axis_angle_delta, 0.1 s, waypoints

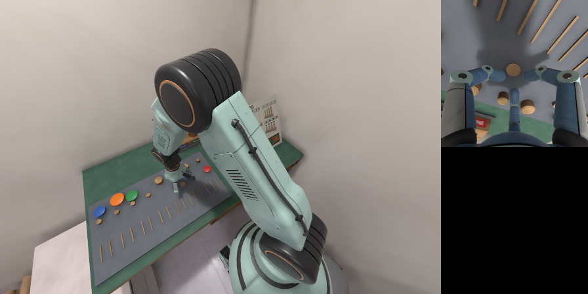R 410 151 37, 1 1 -100, 1 100 1, 34, tips 0 -25 133, 21 13 132, -21 12 132. Base. Camera 34 167 700, 53 -35 -77, -56 -83 0

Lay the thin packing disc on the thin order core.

position: -0.3 -0.4 -2.1; rotation: -0.48 -0.36 -0.80 0.3; gripper: 3.4; thumb: 0.0 0.1 -0.1; index: 0.0 0.1 0.0; middle: 0.0 0.0 0.0
base: 0.0 0.0 0.0
